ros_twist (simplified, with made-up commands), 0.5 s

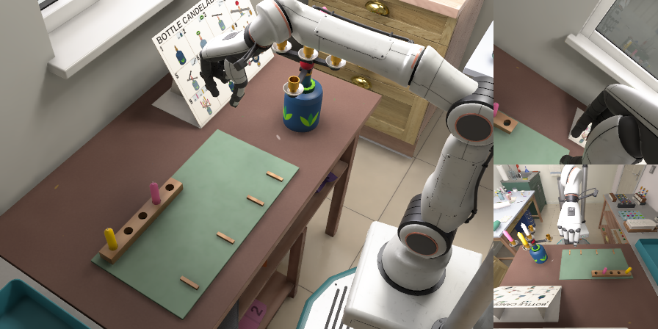R 597 -64 1070, -1 0 -100, 97 -26 -1, 19, tips 21 38 177, 22 95 178, 9 62 105, -14 57 94, -30 55 84. Camera 188 834 1934, 24 -62 -75, -93 -37 1

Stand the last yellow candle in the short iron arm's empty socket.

twist: {linear: {x: 0.089, y: 0.202, z: -0.084}, angular: {x: 0.00, y: 0.01, z: 0.20}}
gripper: {position: 0.018}
thumb: {thumb_x: 0.000, thumb_y: 0.000, thumb_z: 0.000}
index: {index_x: 0.000, index_y: 0.000, index_z: 0.000}
middle: {middle_x: 0.000, middle_y: 0.000, middle_z: 0.000}
ring: {ring_x: 0.000, ring_y: 0.000, ring_z: 0.000}
little: {little_x: 0.000, little_y: 0.000, little_z: 0.000}
